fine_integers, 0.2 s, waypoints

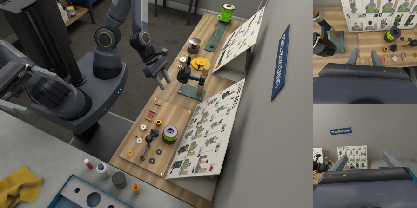R 214 -309 413, 99 13 -7, 13 -99 -2, 110. L 416 97 150, 59 -11 -80, -18 -98 0, 40. Base. Camera 624 -494 802, -24 57 -79, 91 41 2
21441,-30896,41340,-22229,-1200,-20702,11000,41647,9672,14971,29141,-2707,9777,4025,0,0,0

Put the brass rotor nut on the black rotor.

21491,-30919,41325,-22225,-1201,-20698,11000,43002,5662,10949,28919,-3440,9678,4026,9,-17,1
